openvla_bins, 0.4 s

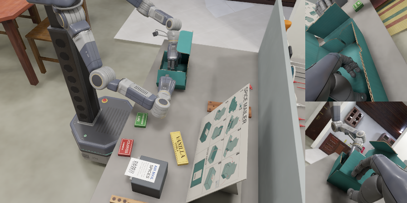R 61 -77 1288, 13 5 99, 13 -99 3, 28, tips 15 25 124, 23 67 125, 6 68 125, -10 40 66, -21 39 60. L 104 -196 1481, 2 70 72, 2 -72 70, 45, tips 13 -13 126, 25 -76 126, 6 -71 126, -10 -41 66, -22 -39 60. Base. Camera 942, -1 -70 -72

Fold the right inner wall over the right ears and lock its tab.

133 100 142 128 128 128 75 128 128 128 128 128 128 128 128 128 128 128 128 128 128 128 128 128 128 128 128 128 75 130 121 126 127 132 127 128 129 127 128 128 128 128 128 128 128 128 128
